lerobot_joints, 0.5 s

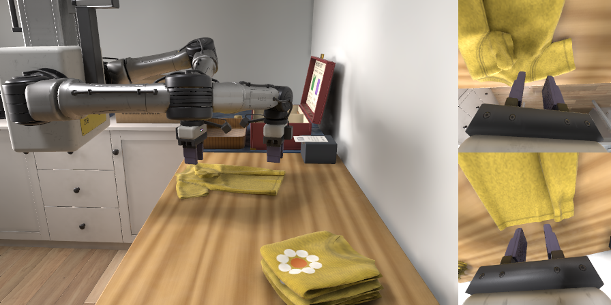R joints 92 13 -100 66 96 -82 -109, 635 -55 89, 0 0 -100, 32 95 0, 33. L joints 103 7 -109 109 97 -69 81, 392 -57 89, 0 0 -100, -31 -95 0, 33. Torso joints 338. Base. Camera 496 -1065 427, 0 95 -31, 100 -1 -1
{"right_j1.pos": 92.3, "right_j2.pos": 13.3, "right_j3.pos": -100.4, "right_j4.pos": 66.2, "right_j5.pos": 95.9, "right_j6.pos": -81.7, "right_j7.pos": -109.3, "right_grip.pos": 35, "left_j1.pos": 103.2, "left_j2.pos": 7.0, "left_j3.pos": -109.0, "left_j4.pos": 109.3, "left_j5.pos": 97.0, "left_j6.pos": -69.3, "left_j7.pos": 80.5, "left_grip.pos": 35, "t1.pos": 338.0, "forward.pos": 0.0, "left.pos": 0.0, "turn_left.pos": 0.0}

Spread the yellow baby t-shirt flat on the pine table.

{"right_j1.pos": 93.7, "right_j2.pos": 22.8, "right_j3.pos": -101.3, "right_j4.pos": 76.8, "right_j5.pos": 95.5, "right_j6.pos": -81.0, "right_j7.pos": -108.4, "right_grip.pos": 32, "left_j1.pos": 103.0, "left_j2.pos": -2.5, "left_j3.pos": -106.9, "left_j4.pos": 103.2, "left_j5.pos": 99.2, "left_j6.pos": -70.2, "left_j7.pos": 83.9, "left_grip.pos": 32, "t1.pos": 338.9, "forward.pos": 0.0, "left.pos": -0.1, "turn_left.pos": 0.0}
